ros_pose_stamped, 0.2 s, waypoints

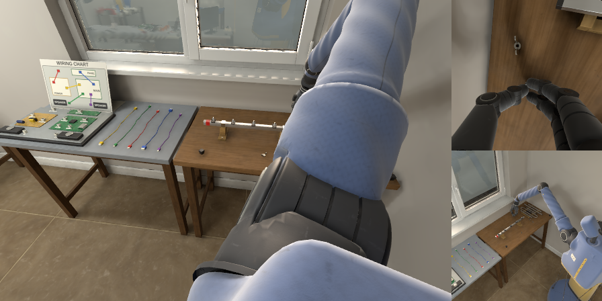R 215 -1167 31, 16 -17 -97, -47 85 -23, 0, tips 0 -8 176, 15 9 176, -15 10 179. Base. Head -63 40. Camera 90 -87 653, 35 -68 -65, -89 -45 0
pose: {position: {x: 0.2155, y: -1.1674, z: 0.0307}, orientation: {x: -0.250, y: 0.961, z: -0.104, w: 0.054}}
gripper: {position: 0.0000}
thumb: {thumb_x: 0.0000, thumb_y: -0.0078, thumb_z: 0.1763}
index: {index_x: 0.0152, index_y: 0.0087, index_z: 0.1764}
middle: {middle_x: -0.0152, middle_y: 0.0102, middle_z: 0.1787}
base: {forward: 0.0000, left: 0.0000, turn_left: 0.000}
head: {pan: -1.099, tilt: 0.694}

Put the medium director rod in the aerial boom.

pose: {position: {x: 0.2138, y: -1.1707, z: 0.0299}, orientation: {x: -0.249, y: 0.961, z: -0.105, w: 0.053}}
thumb: {thumb_x: 0.0000, thumb_y: -0.0014, thumb_z: 0.1732}
index: {index_x: 0.0152, index_y: 0.0055, index_z: 0.1748}
middle: {middle_x: -0.0152, middle_y: 0.0012, middle_z: 0.1746}
